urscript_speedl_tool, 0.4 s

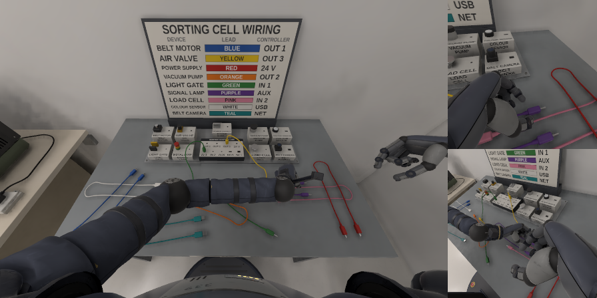R 412 340 213, -64 65 -40, -36 22 91, 16, tips 15 25 124, 15 68 125, 7 43 74, -10 40 66, -22 39 59. L 299 584 317, 61 79 2, 3 1 -100, 16, tips 15 -25 124, 15 -68 125, 6 -44 74, -10 -40 66, -21 -39 59. Base. Head 0 50. Camera 1418, 0 77 64, 100 0 0

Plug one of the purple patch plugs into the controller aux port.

speedl(in_tool([0.000, 0.000, 0.000, 0.00, 0.00, 0.00]), a=5) # right
rq_move(213) # right
set_thumb([0.000, 0.000, 0.000]) # right
set_index([0.000, 0.000, 0.000]) # right
set_middle([0.000, 0.000, 0.000]) # right
set_ring([0.000, 0.000, 0.000]) # right
set_little([0.000, 0.000, 0.000]) # right
speedl(in_tool([-0.005, 0.000, 0.056, -0.02, 0.02, 0.02]), a=5) # left
rq_move(212) # left
set_thumb([0.000, 0.000, 0.000]) # left
set_index([0.000, 0.000, 0.000]) # left
set_middle([0.000, 0.000, 0.000]) # left
set_ring([0.000, 0.000, 0.000]) # left
set_little([0.000, 0.000, 0.000]) # left
set_base([0.000, 0.000, 0.000])
set_head([0.00, 0.00])
